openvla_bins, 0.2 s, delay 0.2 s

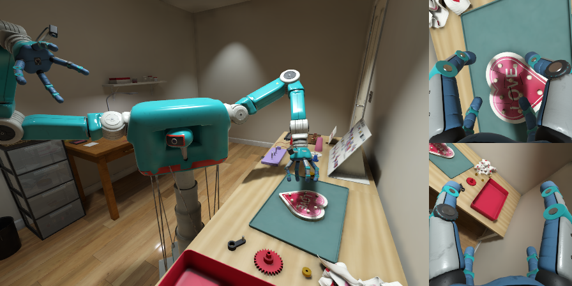R -403 -171 503, 79 59 -18, -48 41 -77, 126, tips 0 -73 123, 72 0 123, 0 72 123, -72 0 123. L 356 146 801, -1 99 -16, -100 0 6, 88, tips 0 51 123, 51 0 124, 0 -51 123, -51 0 123. Base. Camera 570, -4 -94 -33

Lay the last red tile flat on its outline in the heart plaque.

128 128 128 128 128 128 255 128 128 128 128 128 128 128 128 128 128 128 128 108 123 98 106 128 131 181 128 128 128 128 128 128 128 128 128 128 128 128 128 128 128
